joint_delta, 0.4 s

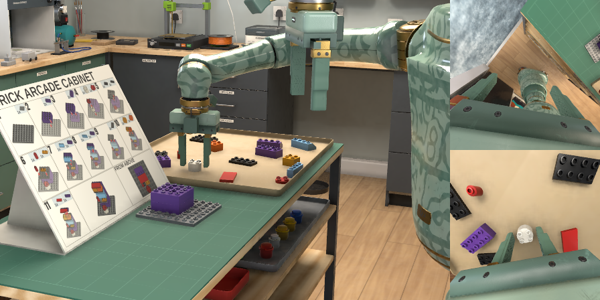R joints 92 60 -95 76 -119 93 98, 538 -447 26, 0 0 -100, -94 35 0, 45. L joints 142 44 -110 104 160 -116 94, 446 216 306, 0 0 -100, 0 -100 0, 110. Torso joints 290. Base. Camera 725 1259 499, -15 -96 -25, -99 15 1

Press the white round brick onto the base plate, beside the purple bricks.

R495500501499501494502500 B500500500
